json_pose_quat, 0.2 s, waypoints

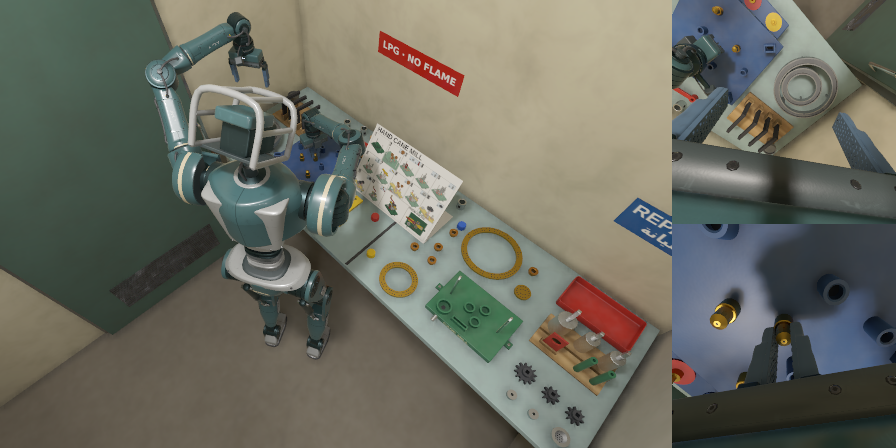R 545 13 918, 0 0 -100, 70 -72 0, 15. L 503 221 1285, 0 0 -100, 0 100 0, 110. Base. Camera -579 -440 2153, 53 17 -83, 28 -96 -2
{"right": {"position": [0.545, 0.013, 0.918], "rotation": [0.001, 0.926, 0.377, -0.003], "gripper": 0.015}, "left": {"position": [0.503, 0.221, 1.285], "rotation": [0.000, 0.000, 1.000, 0.000], "gripper": 0.110}, "base": [0.000, 0.000, 0.000]}

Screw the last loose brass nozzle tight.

{"right": {"rotation": [0.003, 0.991, 0.137, -0.001], "gripper": 0.010}, "left": {"position": [0.503, 0.221, 1.286]}}
